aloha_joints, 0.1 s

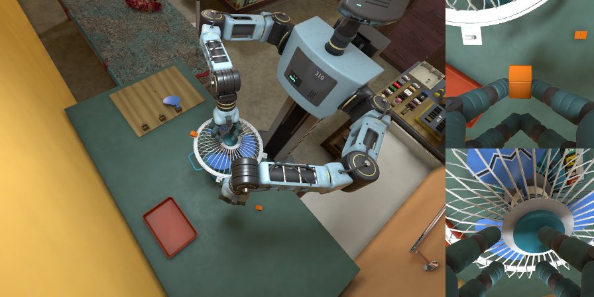R joints 96 27 -83 94 98 -83 -86, 484 -9 292, 6 27 -96, -90 43 6, 32, tips 19 -24 132, 19 24 131, -19 23 131, -19 -23 131. L joints 97 26 -92 63 95 -94 -14, 590 173 260, 0 0 -100, -63 78 0, 12, tips 18 14 129, 19 -14 130, -19 -3 130, -19 6 130. Torso joints 717. Base. Camera 781 246 971, -34 -29 -89, -80 59 11
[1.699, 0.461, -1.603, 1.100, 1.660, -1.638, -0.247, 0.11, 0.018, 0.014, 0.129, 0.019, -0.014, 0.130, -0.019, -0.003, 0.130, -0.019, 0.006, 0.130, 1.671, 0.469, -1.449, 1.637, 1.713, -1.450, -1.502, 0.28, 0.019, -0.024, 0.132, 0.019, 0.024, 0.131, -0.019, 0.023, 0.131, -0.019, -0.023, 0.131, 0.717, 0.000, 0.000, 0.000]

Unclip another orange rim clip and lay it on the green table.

[1.660, 0.581, -1.639, 1.150, 1.647, -1.582, -0.320, 0.00, 0.019, -0.014, 0.112, 0.019, 0.028, 0.097, -0.019, 0.037, 0.092, -0.019, -0.033, 0.093, 1.698, 0.503, -1.495, 1.624, 1.693, -1.450, -1.161, 0.28, 0.019, -0.024, 0.131, 0.019, 0.023, 0.132, -0.019, 0.023, 0.131, -0.019, -0.023, 0.131, 0.716, 0.000, 0.000, 0.000]
